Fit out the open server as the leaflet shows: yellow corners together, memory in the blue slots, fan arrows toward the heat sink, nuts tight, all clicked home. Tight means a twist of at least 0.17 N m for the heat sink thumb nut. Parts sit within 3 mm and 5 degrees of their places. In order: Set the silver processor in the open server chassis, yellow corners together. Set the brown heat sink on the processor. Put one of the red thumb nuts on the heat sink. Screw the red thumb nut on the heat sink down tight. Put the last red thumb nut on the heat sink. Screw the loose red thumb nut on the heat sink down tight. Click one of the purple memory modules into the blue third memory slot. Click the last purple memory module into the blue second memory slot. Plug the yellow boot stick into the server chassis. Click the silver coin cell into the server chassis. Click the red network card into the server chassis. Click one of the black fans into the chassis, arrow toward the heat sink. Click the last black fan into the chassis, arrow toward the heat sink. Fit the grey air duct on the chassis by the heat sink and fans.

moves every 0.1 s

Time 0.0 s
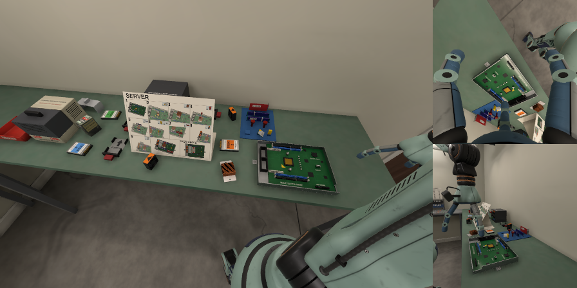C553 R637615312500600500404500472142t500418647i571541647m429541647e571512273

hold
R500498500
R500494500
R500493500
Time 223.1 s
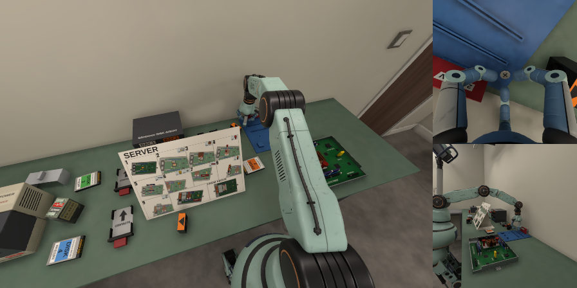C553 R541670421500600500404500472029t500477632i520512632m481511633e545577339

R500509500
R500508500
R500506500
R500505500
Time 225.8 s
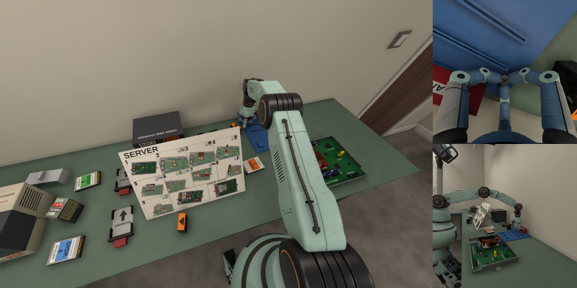C553 R541674421500600500404500472014t500485632i513507632m487507632e545579340

R500497500
R500491500t500504498i494496496m507496496
R500482500
R500475500
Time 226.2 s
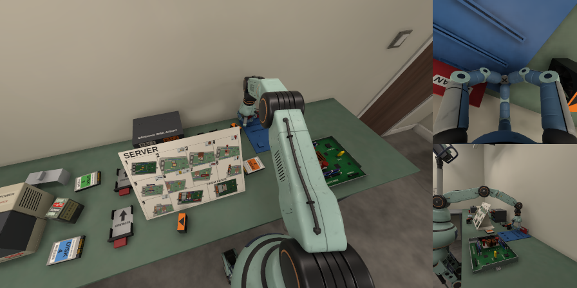C553 R541670421500600500404500472014t500484632i513507632m487507632e545577339

R502464499
R505452499
R518455493
R537473485499500500500
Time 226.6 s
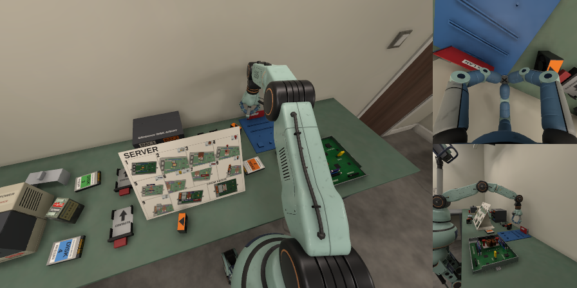C553 R545653420500600501404501472014t500484632i513507632m487507632e547566336

R551489480
R557498478
R557501477
R556502477
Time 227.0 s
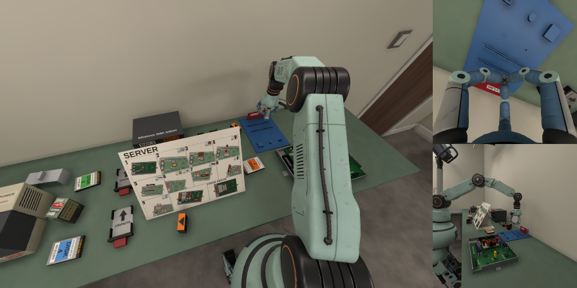C553 R568650411500600500404500472014t500484632i513507632m487507632e558555330

R556502477
R556502478
R556502478
R555502477
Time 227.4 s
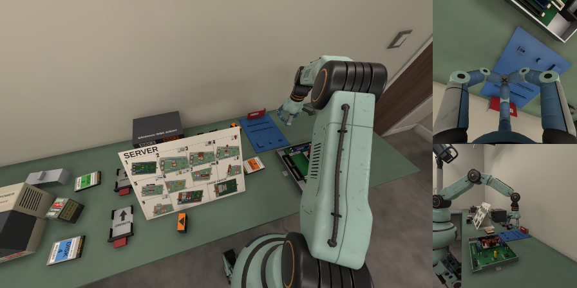C553 R592651401500600500404500472014t500484632i513507632m487507632e570551326

R556502477
R556502478
R557503478
R556502477
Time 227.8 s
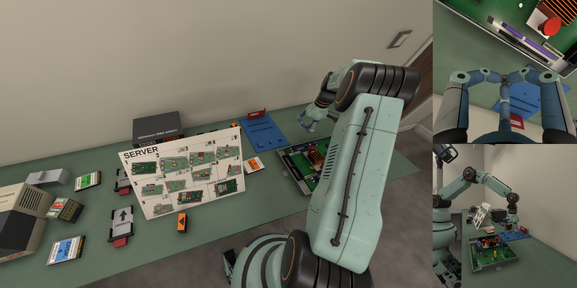C553 R614652393500600500404500472014t500484632i513507632m487507632e582551322

R556502477499499500500
R556502477
R550512480500500500500
R540527484
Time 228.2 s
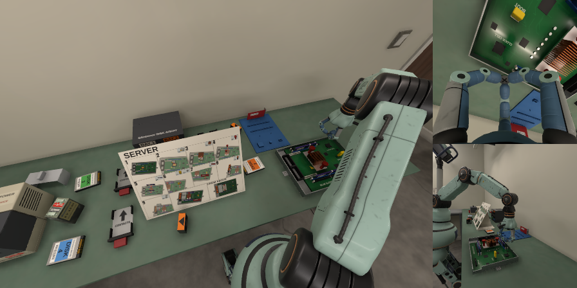C553 R641654382499600500404499471014t500484632i513507632m487507632e594556319

R524535491
R510532496
R501521499
R499509500
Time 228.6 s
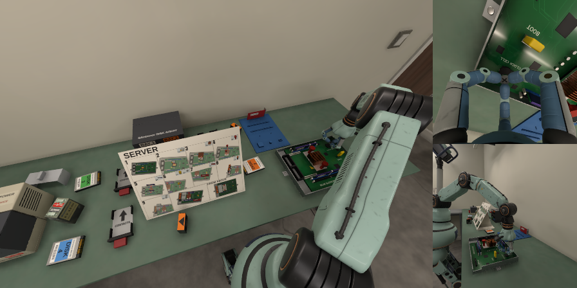C553 R647667379499600500404499471014t500484632i513507632m487507632e599564320

hold
hold
hold
R500504500
R500507500
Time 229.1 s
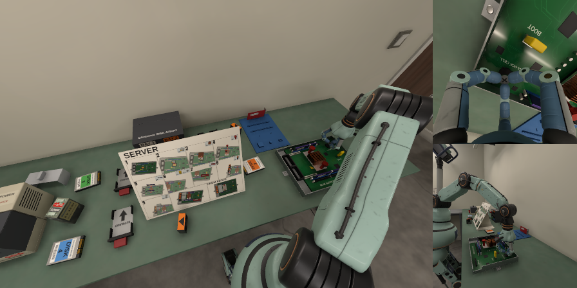C553 R647668380500600500404500471014t500484632i513507632m487507632e600564320

R500505500500500499500
R499502500
hold
R500500500
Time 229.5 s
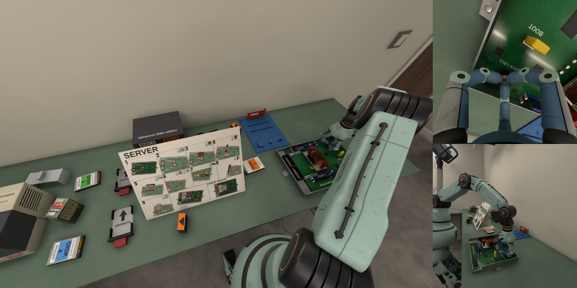C553 R647670379500600500404500471014t500484632i513507632m487507632e599565320

hold
R501501500
R501502500
R500503500
R500503500
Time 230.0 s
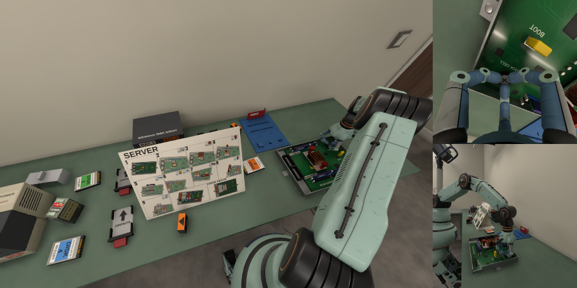C553 R647671379500600500404500471014t500485632i513507632m487507632e600565320

R500503500t500505497i494498497m506496496
R500503500
R500500500
hold
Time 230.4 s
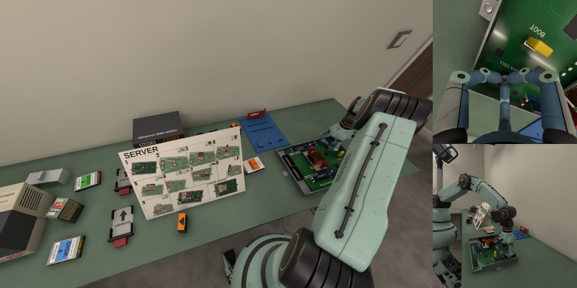C553 R647671379501600500404500471014t500485632i513507632m487507632e600565320

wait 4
Rt500504497i495497497m505496496
Rt500502499i498499499m502498499
Rt500499500i501500500m499500500
Rt500497500i503502500m497502500
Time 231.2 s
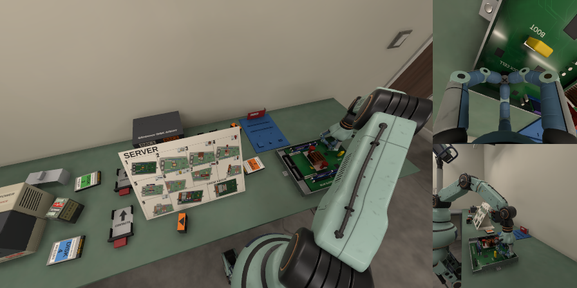C553 R647671379501600500404500471014t500485632i513507632m487507632e600565320

Rt500495500i504503500m496503500
hold
hold
Rm498501500
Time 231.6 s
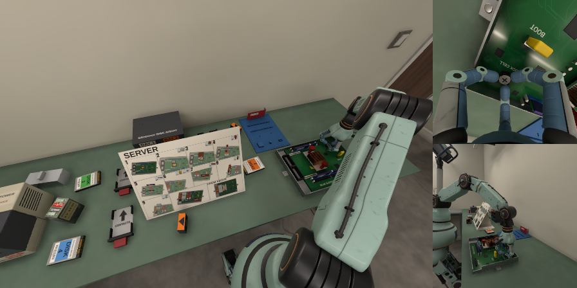C553 R647671379500600500404500471024t500480632i517510632m483510632e600565320

Ri501500500
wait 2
R500496500
R500492500
R500493500
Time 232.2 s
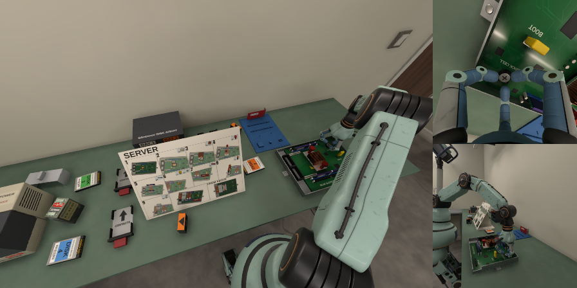C553 R647669379501600500404500471025t500480632i518510632m482511632e599564320

hold
hold
Rt500504500i497499500m502498500
Rt500505500i496498500m504498500
hold
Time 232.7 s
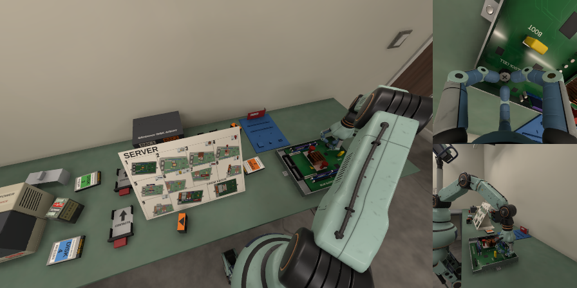C553 R647669379501600500404500471020t500483632i516509632m484509632e599564320

Rt500504500i496498500m504498500
Rt500503500i496498500m504498500
Rt500503500i496498500m504498500
Rt500504500i496497500m504497500
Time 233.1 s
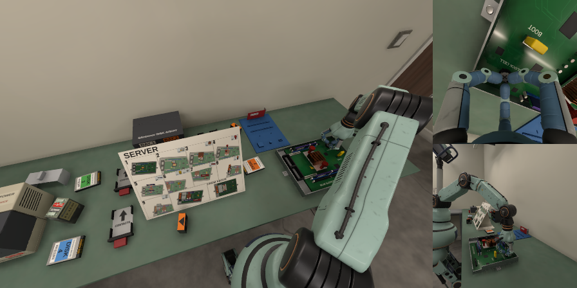C553 R647669379500600500404500471012t500486632i512507632m488508632e599564320

Rt500504500i496497500m504497500
Rt500504500i496497500m504497500
Rt500504500i496498500m504498500
Rt500504500i496498500m504498500
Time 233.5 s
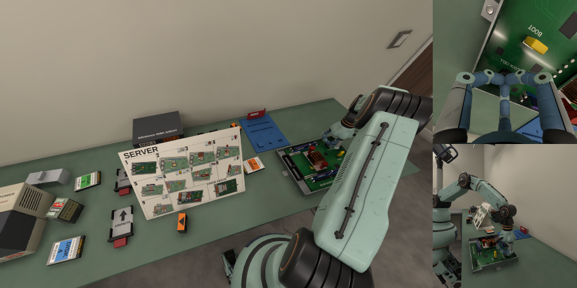C553 R647669379500600500404500471001t500491632i507504633m492504633e599564320

Rt500505500i496498500m504498500
Rt500502499i497498498m503498498
R500501500t500503498i495497497m504497497
Ri495497496m505497496
Rm505497497
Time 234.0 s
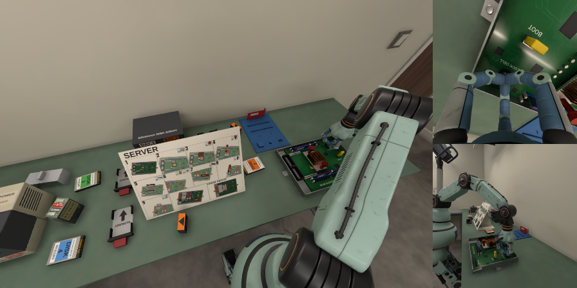C553 R647669379500600500404500471000t500493633i506504634m493504634e599564320

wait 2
R501501499
R501502499
R500504500
R500504501
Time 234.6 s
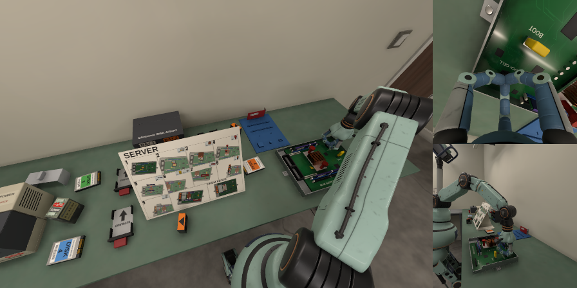C553 R647670379500600500404500471000t500493633i507503634m493504634e600565320

R500504500
R500505500
R500507500t500503498
R500509500
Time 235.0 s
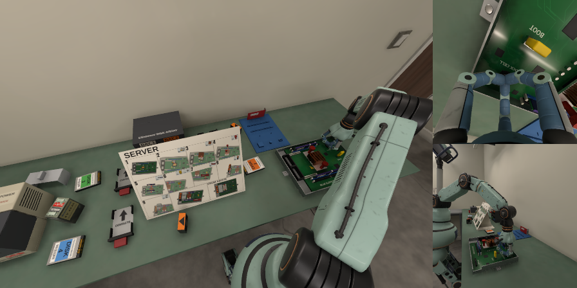C553 R647671380501600500404501471000t500493633i507504633m493504633e600565321

R500510500t500507496i490495493m509495493
Rt500511492i484491487m515491487
Rt500514490i480489483m519489484
R500506500m518489485
R500503500i482489485
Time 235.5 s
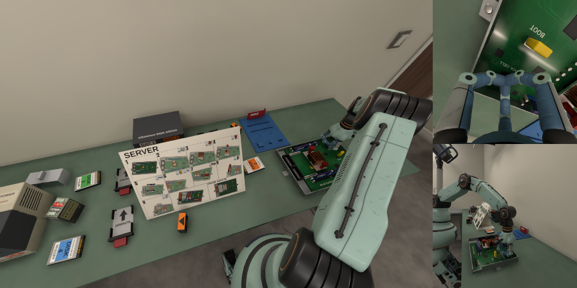C553 R647671380501600500404501471000t500494631i506503632m495504632e600565321

R500500500
R500498500
R500497500
Ri482490483m517490484
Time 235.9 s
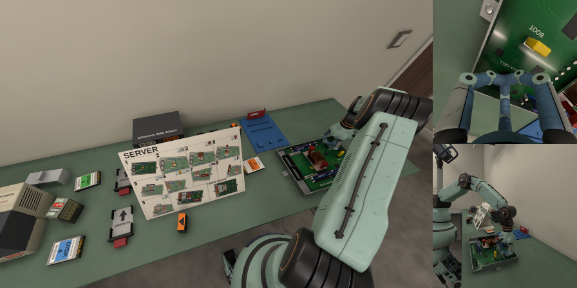C553 R647670379500600500404500471000t500494632i506503633m495503633e599565320

hold
hold
R500491500
R500482500t500511491i483490485m515491486
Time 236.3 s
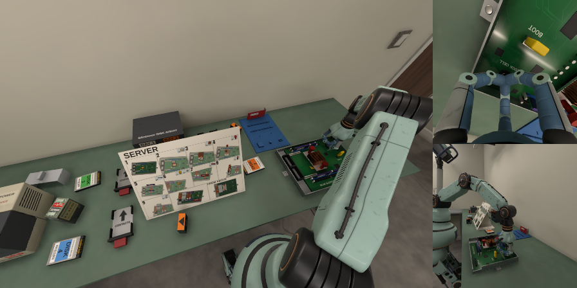C553 R647669379500600500404500471000t500494632i506503633m495503633e599564320

R500476500t500507495i489494491m510494491
R500477499t500502498i494498496m505498496
R501485500t500500499i497499498m502499498
Rm502499498
